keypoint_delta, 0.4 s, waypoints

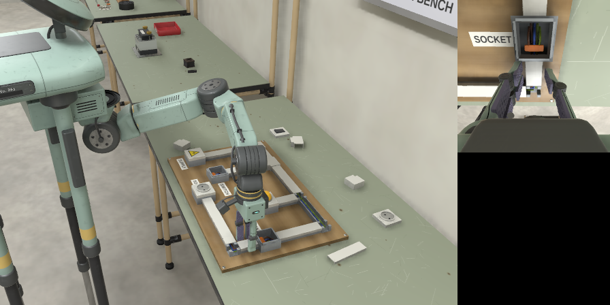R 51 832 939, 0 100 0, 35 0 -94, 39. Base. Camera 876, 0 52 86, 100 0 0

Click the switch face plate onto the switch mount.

R506455530 B500500500
